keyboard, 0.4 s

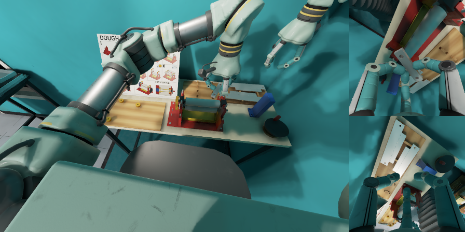R 415 279 457, 0 100 0, -12 0 -99, 36, tips 0 -26 147, 23 13 146, -23 13 147. L 176 325 340, 11 99 -4, -82 11 56, 12, tips 0 21 133, 6 -8 129, -7 -8 129. Base. Camera 509, 0 83 56, 100 0 0

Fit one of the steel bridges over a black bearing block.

R> d1 L> d31 f10 s3 k1 q16 l1 x12
